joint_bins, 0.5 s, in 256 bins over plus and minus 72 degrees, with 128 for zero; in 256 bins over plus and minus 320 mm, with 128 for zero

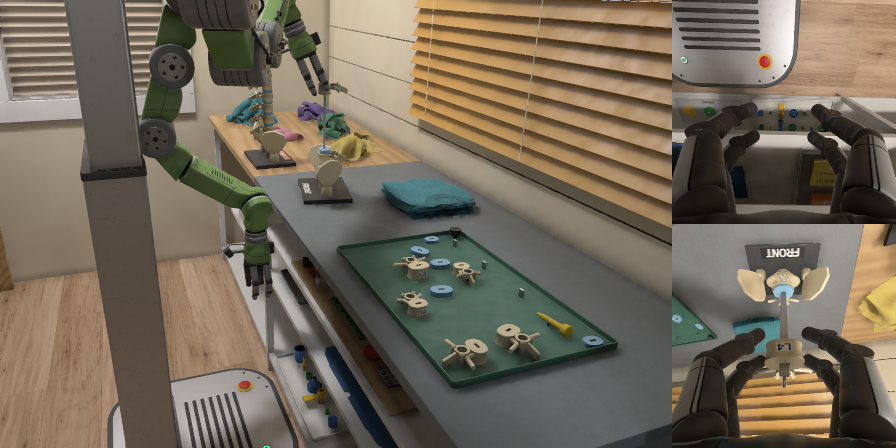R joints -65 45 37 33 104 138 106, 426 310 1065, 38 -8 -92, 21 98 0, 40, tips 18 -28 146, 18 28 146, -18 30 147, -18 -30 147. L joints -4 -18 -12 86 162 66 76, 208 190 532, 0 0 -100, 0 100 0, 59, tips 18 38 146, 18 -38 147, -18 -38 147, -18 38 147. Torso joints 722. Base. Camera -92 -1198 1320, 33 86 -39, 94 -35 2

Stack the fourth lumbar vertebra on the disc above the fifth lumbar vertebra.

128 121 114 134 145 104 150 81 128 128 128 128 128 128 128 128 128 128 129 128 128 128 128 129 128 129 128 120 128 128 128 128 128 128 128 128 128 128 128 128 127 128 128 128
